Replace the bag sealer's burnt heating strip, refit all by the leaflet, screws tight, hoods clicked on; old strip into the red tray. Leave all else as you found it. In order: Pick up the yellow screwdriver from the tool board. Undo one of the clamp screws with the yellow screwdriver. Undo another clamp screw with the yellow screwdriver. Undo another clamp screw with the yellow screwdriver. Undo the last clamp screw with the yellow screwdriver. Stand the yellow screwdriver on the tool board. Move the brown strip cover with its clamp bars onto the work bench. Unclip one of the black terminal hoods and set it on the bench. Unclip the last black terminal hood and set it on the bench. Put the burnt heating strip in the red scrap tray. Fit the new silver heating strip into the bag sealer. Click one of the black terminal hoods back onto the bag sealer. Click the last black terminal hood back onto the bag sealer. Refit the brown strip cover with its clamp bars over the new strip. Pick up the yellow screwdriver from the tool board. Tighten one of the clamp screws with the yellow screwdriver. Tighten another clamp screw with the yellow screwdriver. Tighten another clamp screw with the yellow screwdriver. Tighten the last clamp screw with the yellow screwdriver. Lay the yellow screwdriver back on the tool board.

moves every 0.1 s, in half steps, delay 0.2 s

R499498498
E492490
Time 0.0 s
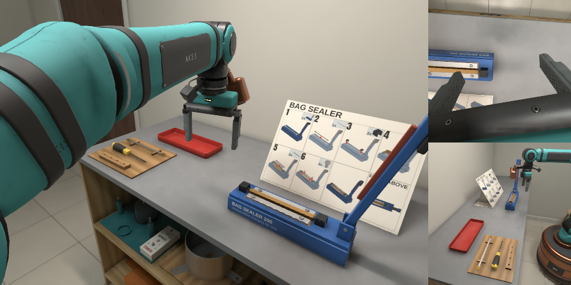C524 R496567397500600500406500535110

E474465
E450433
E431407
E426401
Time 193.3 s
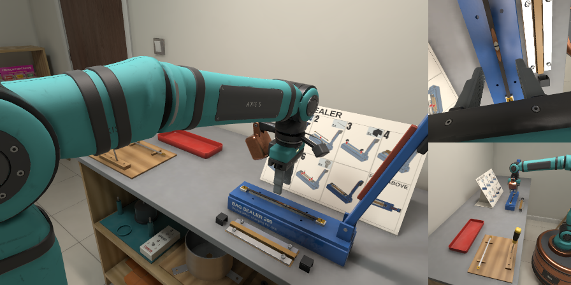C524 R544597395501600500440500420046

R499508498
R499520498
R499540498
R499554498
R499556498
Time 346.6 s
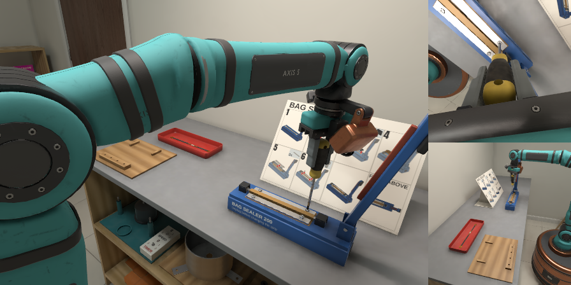C524 R561575388500600501599500516033

R498502498500644500500
R498496499500610500500
R497490499
R497488500500492500500
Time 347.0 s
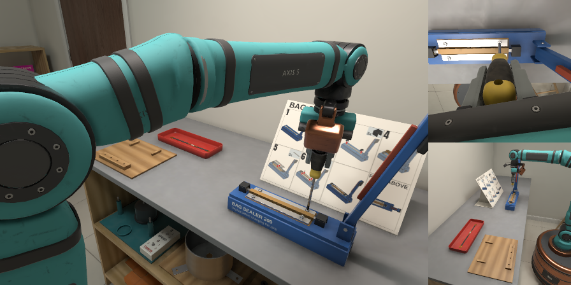C524 R561575388500600500582500443033

R496488498500430500500
R496494498502386499500
R497498499502366499500
R497500499499358498500
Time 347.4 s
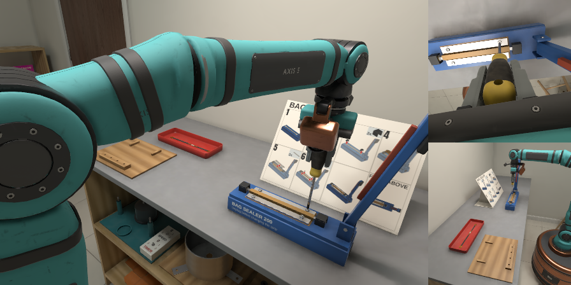C524 R561574388500600500592500462033

R498498500500356498500
R498498500500356498500
R498498500500356500500
R496498498500356500500
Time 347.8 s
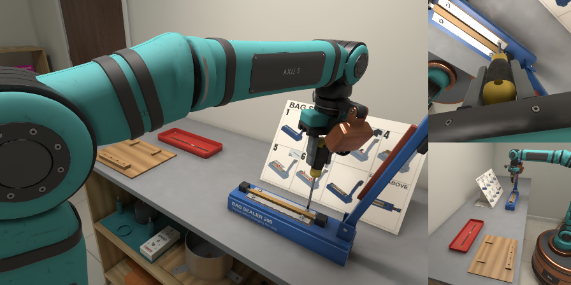C524 R561574388500600500592500539033

R497496498500356500500
R496496498501356499500
R497496499502356499500
R497498499502356499500
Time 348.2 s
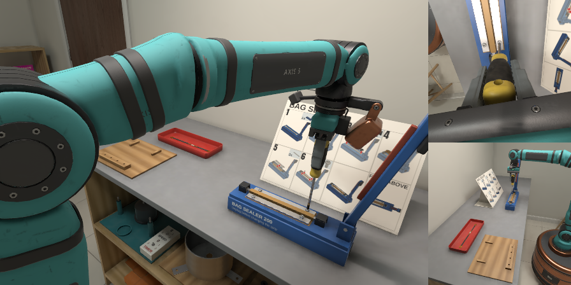C524 R561574388499600500544500590033

R498496498500356500500
R498496498500356500500
R496496499500356500500
R496498498500358500500
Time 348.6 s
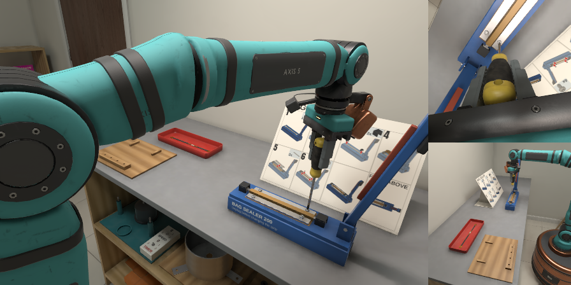C524 R561574388499600500457500590033

R496498499500358500500
R499496498500356500500
R497496499500356500500
R497496499500356500500
